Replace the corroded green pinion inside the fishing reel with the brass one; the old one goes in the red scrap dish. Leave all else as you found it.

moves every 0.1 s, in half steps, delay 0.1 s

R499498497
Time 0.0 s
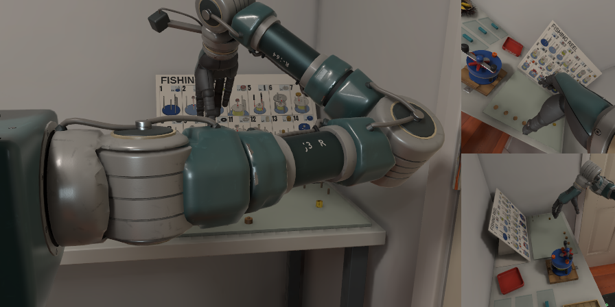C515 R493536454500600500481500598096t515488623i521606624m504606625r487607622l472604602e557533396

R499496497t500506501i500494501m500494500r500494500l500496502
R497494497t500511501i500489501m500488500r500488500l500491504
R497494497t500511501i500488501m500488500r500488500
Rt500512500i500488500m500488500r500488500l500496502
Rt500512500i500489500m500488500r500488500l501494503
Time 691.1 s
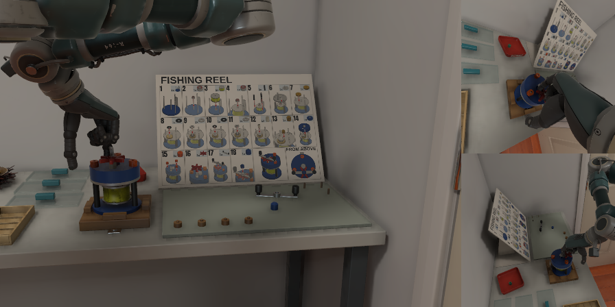C515 R438555454500600500549500587048t515503625i516589625m507544574r490540566l479539559e506490417

Ri499503500
R496500499
R493500508
R491500518
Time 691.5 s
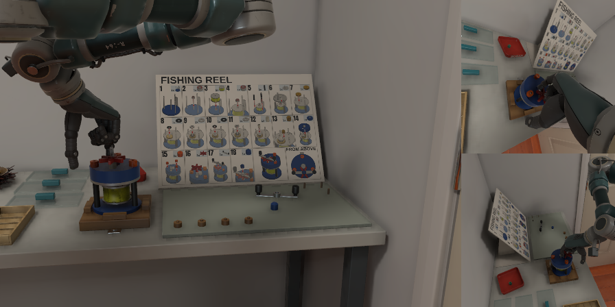C515 R438556454500600500549500587049t515503624i515592625m507544574r490540566l479539559e505490418

R504498521i500499500
R527498519
R545498507
R548500498i500499500
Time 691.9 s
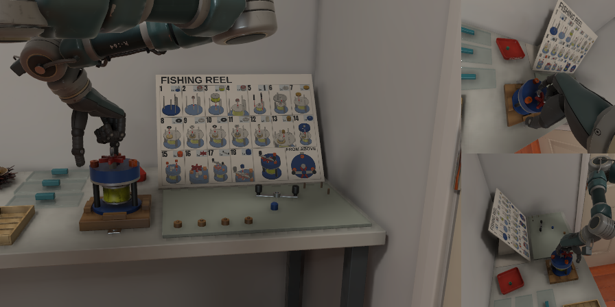C515 R442555458500600500549500587049t515503625i515591625m507544574r490540566l479539559e508489415

R530500495
hold
R496498499
hold
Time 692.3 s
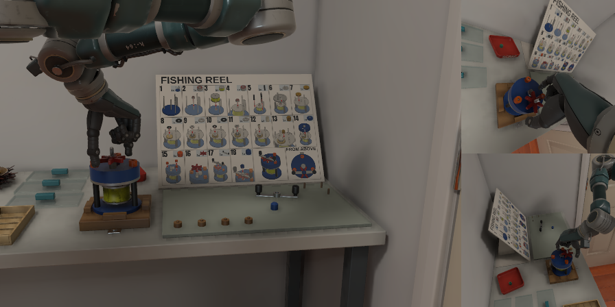C515 R446556458500600500549500587049t515503625i515590625m507544574r490540566l479539559e512489412

hold
hold
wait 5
R497502497500494500500t500504500i500495500
R496504499500490500500
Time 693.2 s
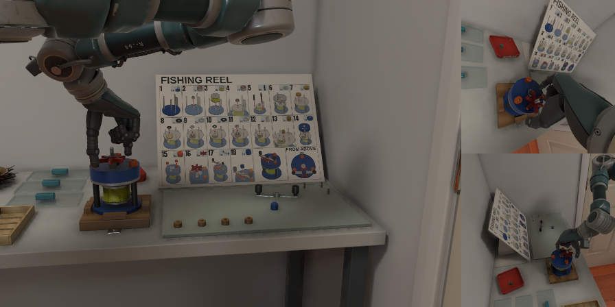C515 R446556458500600500547500588047t515504625i515589625m507544574r490540566l479539559e512489412

R497502497500492500500t500504500i500495500
R499500497t500504500i500495500
Rt500504500i500495500
Rt500504500i500495500
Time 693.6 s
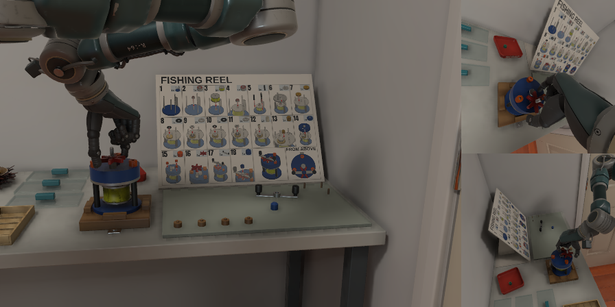C515 R446556458500600500544500590038t515510625i515582625m506544574r490540566l479539559e512489411

Rt500504500i500495500
Ri500495500
Rt500503500i500495500
Rt500504500i500495500
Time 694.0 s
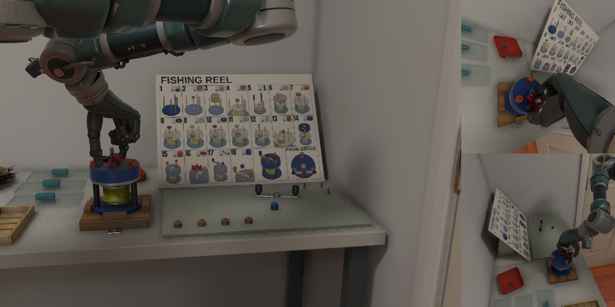C515 R446556458500600500544500590031t515514624i515576625m507544574r490540566l479539559e512489411

Rt500504500i500495500
Rt500504500i500495500
Rt500505500i500495500
Rt500505500i500495500
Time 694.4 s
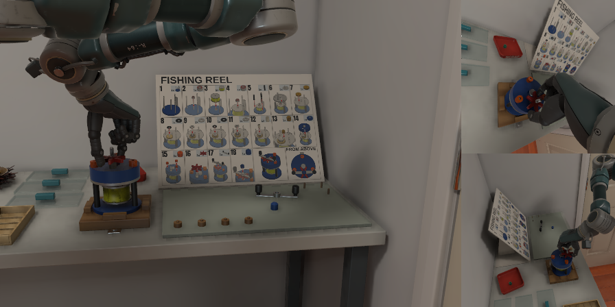C515 R446556458500600500544500590023t515519625i515569625m507544574r490540566l479539559e512489411

Rt500505500i500495500
Rt500505500i500495500
Rt500505500i500500499
Rt500505500i500501500
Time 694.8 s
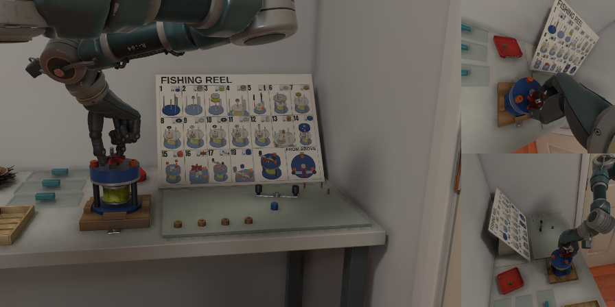C515 R446556458500600500544500590015t515525625i515567625m507544574r490540566l479539559e512489411

Rt500501500i500499500
Rt500504499i500493499
R498500499500504500500t500504499i501491498m500500497r500500497l500500498
R498500499500524500500t500505499
R497498497500546500500t501506499m500500497r500500497l500500497
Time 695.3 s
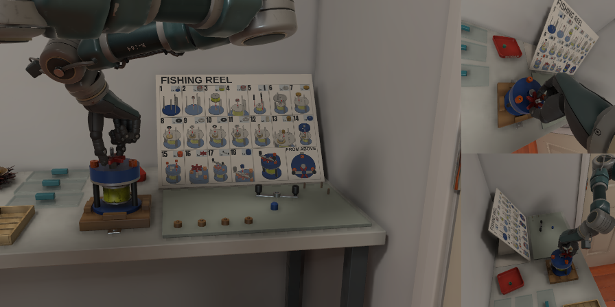C515 R446556458499600500550500587013t515526624i515565625m507544572r490540564l479540558e511490412

R497498497501560498500m500500497r500500497
R497498497501564498500i501493499m500500497l501501498
R497498497501564498500t502508498i501492498m500500497r500500497l501501498e455502536
R497498497500558500500t505509498i501490498m500500497l500501498e462486530
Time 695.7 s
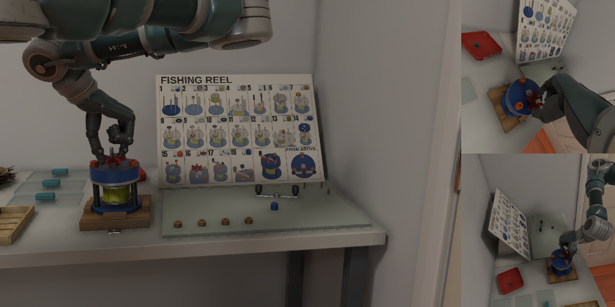C515 R446556458500600500581500558013t511527624i516565626m507544568r490540561l479540555e503491420

R499498497500538500500t505510498i500489497m500500497r500501497l500500498
R500498496t507511498i500488497m500500497l500500498
Rt509512498i500487496m500500497r500501498l500501498
R499498493498502499500m500501498r500501498
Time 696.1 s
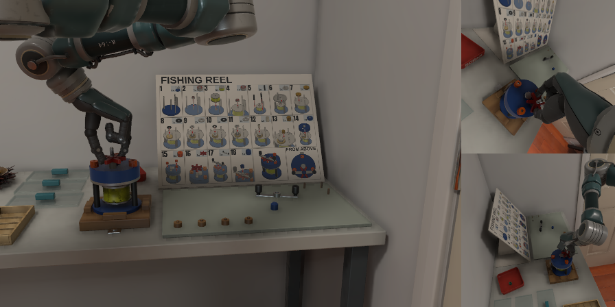C515 R446556459499600501590500544012t506527623i517564626m507544564r490541558l478541552e499490422

R499498493t510514498i501486496l500501499
Rr500501499
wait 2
Rt510514497i500485495r499501499
hold
Rt507510498i499489497
R499498493500496500500t503503500i500496499r501500500e500488500
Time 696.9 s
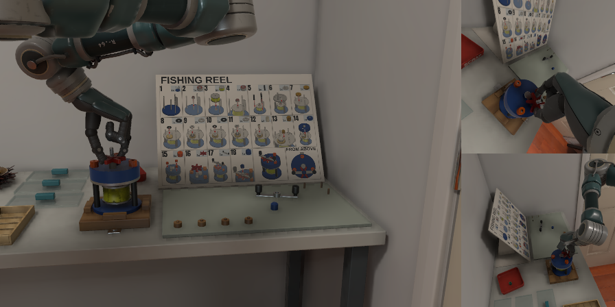C515 R446556458500600500590500544011t506529624i518563626m507545563r490543556l478542551e499490422

R499498493500492500500t500499500i500501500e503482499
R499498493500490500500t500499500i500501500e501480496
R500500494498488499500t500498500i500501500e506482496
R500500496498486499500t500497500i500501500
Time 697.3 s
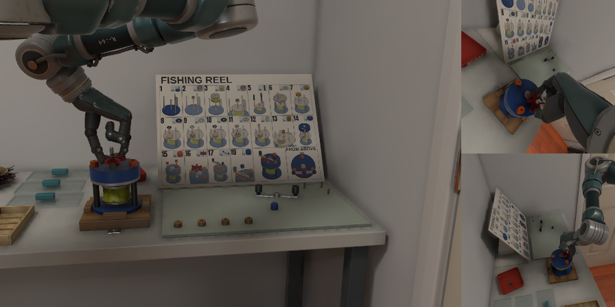C515 R446556458500600501587500549013t506527624i518566626m507545563r491543556l478542551e499486422

R500498496500488500500t502494500i500505499m500500502r500499502l500499501
R500488496500492500500t505489500i498512499m500499505r500497503l500500503
R501472498t507492501i498513499m500498507r499498506l500499504
R500448500t506496500i497510499m500499507
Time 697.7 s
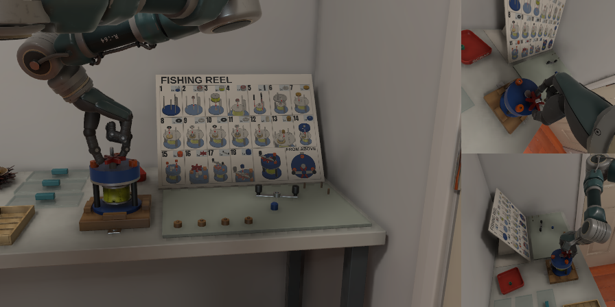C515 R446555458500600500584500555026t509518624i517575625m507544567r491541558l478541553e501484421

R498436499t504500500i498502500m499500505r500500503l501497504e510464491
R499452497i499497500m499500503r500500502l501498503e505470493
Rm500500502r500500502l501499503e499484497
Ri500497500r500500502
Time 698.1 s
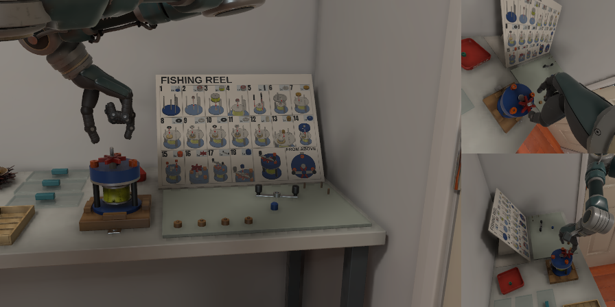C515 R446545458500600500584500555029t514517624i515578625m506543573r490540563l479539558e502479420

Rr500500502
Rr500500502l500500501
Rt500497501i501504501m500500504
Rt500488502i503514502m499505523
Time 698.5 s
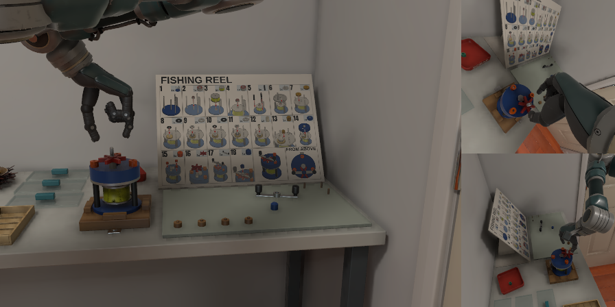C515 R446545458500600500584500555029t514516624i515577625m506543575r490540566l479539560e501479420

Rt500479501i505523501m498522542
Rt501476498i506522498m497554543
Ri506514497m500551525
Rm503538506
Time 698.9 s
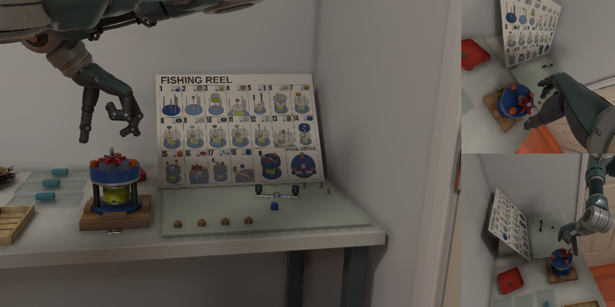C515 R446545458500600500584500555090t515491624i522602626m504590625r490540566l479539560e501479420

Rt500497499m503517500
Rm501507500
R503498499t500502501i500497501m500496500
R521498506t500507501i500491501m500488500
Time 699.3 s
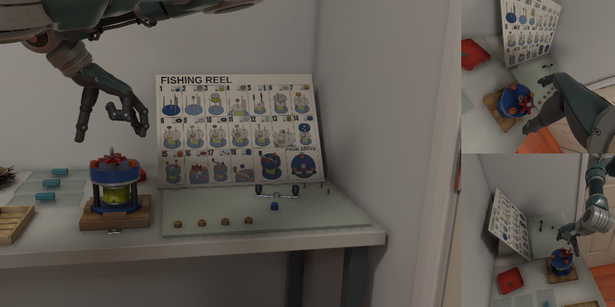C515 R446545458500600500584500555096t515488623i524605625m506605625r490540566l479539560e502479420

R548498515500498500500t500511501i500489501m500488500
R576500524t500513501i500489500m500488500
R595502532502496501500i500489500m500488500
R602506535502496501500i500489500m500488500
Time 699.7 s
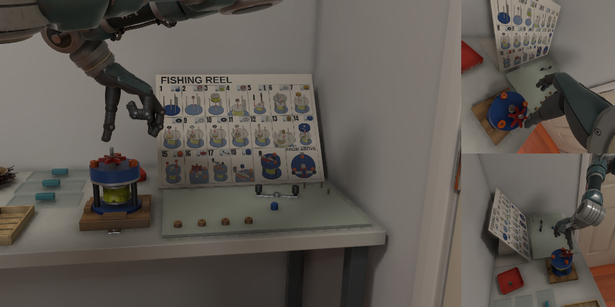C515 R460545463499600500583501556070t515503626i524589626m506588625r490540566l479539560e511480412

R605510534500494500500t500503498i500489500m500488500
R602516535501494498500t500508499i500489500m500488500
R602522535501494498500t500510500i500489500m500488500
R601528534t500512500i500487500m500489500
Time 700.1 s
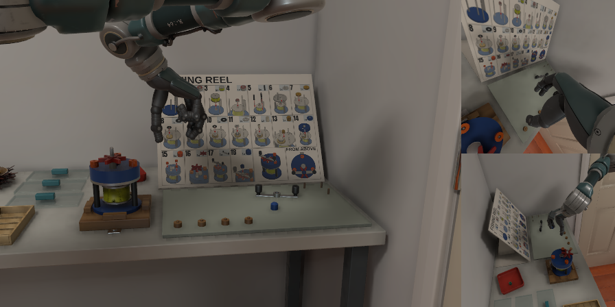C515 R482548470500600500580500559048t515511624i524575626m506572626r490540566l479539560e521483400

R601532532502496501500t500511500i500494500m500494500e525510460
R601534534502494501500t500511500i500494500m500496500
R599534533503494499500t500511500
R599536533501494498500t500510498i499492498m500494498r500500499l500500499
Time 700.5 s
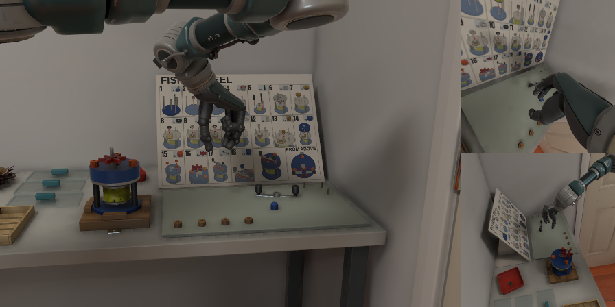C515 R503556477500600500578501562026t515525625i524566626m506565626r490540566l479539560e526485393

R599536533501494498500t500501500i500499500m500500499r499500500l501500500
R599534533502494501500t500503499i500499499m500499499r499500500
R599534533502496501500t500500501i500503501m500503501r500500501
R599534533502496501500
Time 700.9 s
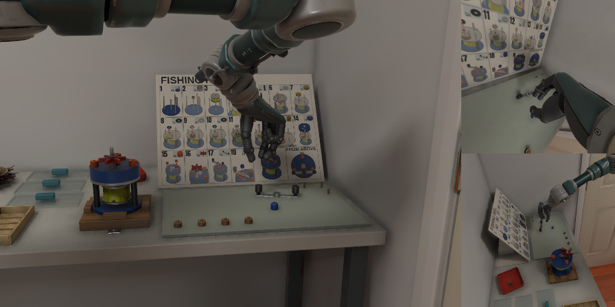C515 R524563484499600499576501565019t515529624i523563625m506563624r490540566l479539560e526487391

R595538532
R570548524503498499500e484514530
R542554515e481514531
R515538506
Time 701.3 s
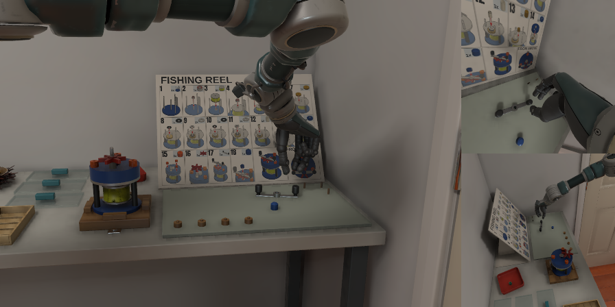C515 R540573490500600500574500567021t515529625i523565626m506565625r490540566l479539560e524490396

hold
R496498499
hold
hold
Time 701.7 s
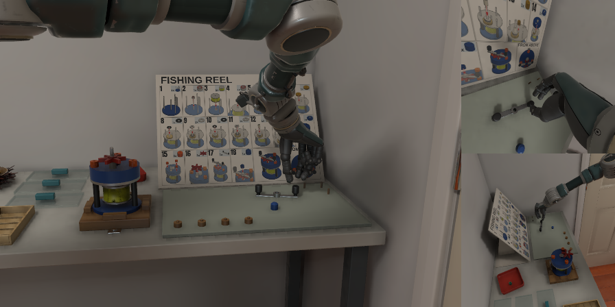C515 R540575490500600500575500567021t515529625i523565626m506565625r490540566l479539560e523491397

hold
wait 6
R498498495
hold
hold
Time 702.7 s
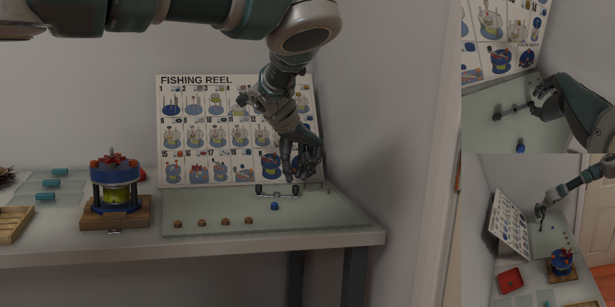C515 R540575490500600500575500567021t515529625i523565626m506565625r490540566l479539560e523491397

hold
R497516497500498500500
R498532495500496500500
R498538495
R499528497
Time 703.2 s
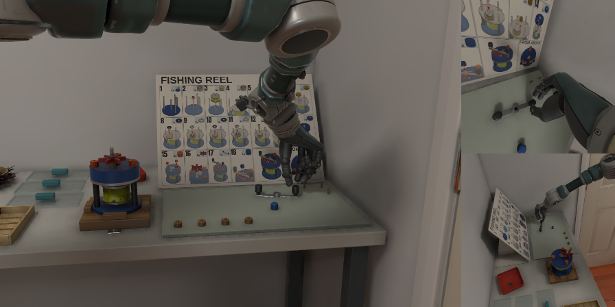C515 R540580489500600500573500568021t515529625i523565626m506565625r490540566l479539560e522492398

R497516497
hold
hold
hold
